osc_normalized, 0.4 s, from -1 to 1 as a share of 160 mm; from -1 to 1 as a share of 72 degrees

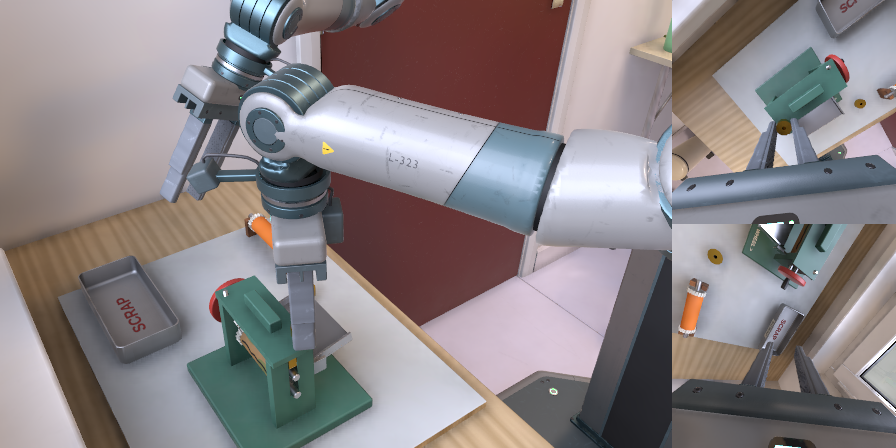R 641 -355 977, 50 -9 -86, 82 39 43, 40. L 613 -92 927, -1 0 -100, -43 -90 0, 27. Base. Camera 853 365 1428, -43 -69 -58, -84 53 -1

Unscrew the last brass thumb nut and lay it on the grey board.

[0.000, 0.000, 0.000, 0.000, 0.000, 0.000, 0.38, -0.001, -0.001, 0.002, 0.001, -0.001, 0.664, 0.65, 0.000, 0.000, 0.000]
